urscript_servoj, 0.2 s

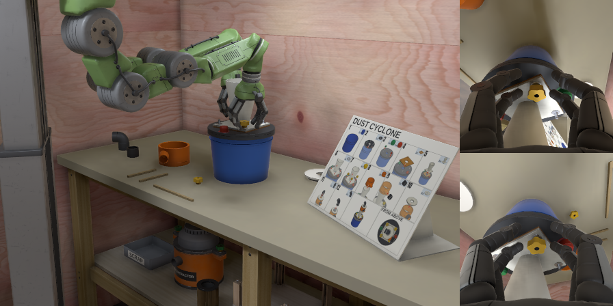R joints -30 28 64 12 54 -124 -112, 550 131 210, -3 20 -98, -99 -14 0, 44, tips 18 -30 146, 18 30 147, -18 31 146, -18 -31 146. L joints 20 10 82 15 66 -139 -134, 560 319 209, 4 -20 -98, 99 16 0, 45, tips 18 30 146, 18 -30 147, -18 -31 147, -18 30 146. Torso joints 718. Base. Camera 109 -1577 594, 21 94 -27, 98 -22 0
servoj([-0.5269, 0.4830, 1.1231, 0.2124, 0.9457, -2.1588, -1.9613]) # right
rq_move(166) # right
set_thumb([0.018, -0.030, 0.146]) # right
set_index([0.018, 0.030, 0.147]) # right
set_middle([-0.018, 0.031, 0.146]) # right
set_ring([-0.018, -0.031, 0.146]) # right
servoj([0.3494, 0.1756, 1.4388, 0.2550, 1.1467, -2.4298, -2.3336]) # left
rq_move(164) # left
set_thumb([0.018, 0.030, 0.146]) # left
set_index([0.018, -0.030, 0.147]) # left
set_middle([-0.018, -0.031, 0.147]) # left
set_ring([-0.018, 0.030, 0.146]) # left
set_torso([0.718])
set_base([0.000, 0.000, 0.0000])

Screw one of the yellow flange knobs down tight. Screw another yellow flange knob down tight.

servoj([-0.5191, 0.6599, 0.9157, 0.2051, 1.0063, -2.2322, -2.3212]) # right
rq_move(191) # right
set_thumb([0.018, -0.022, 0.146]) # right
set_index([0.018, 0.021, 0.147]) # right
set_middle([-0.018, 0.022, 0.146]) # right
set_ring([-0.018, -0.022, 0.146]) # right
servoj([0.3458, -0.0006, 1.6004, 0.2863, 1.0487, -2.3016, -2.0000]) # left
rq_move(189) # left
set_thumb([0.018, 0.022, 0.146]) # left
set_index([0.018, -0.021, 0.147]) # left
set_middle([-0.018, -0.022, 0.147]) # left
set_ring([-0.018, 0.021, 0.146]) # left
set_base([0.000, 0.000, -0.0001])
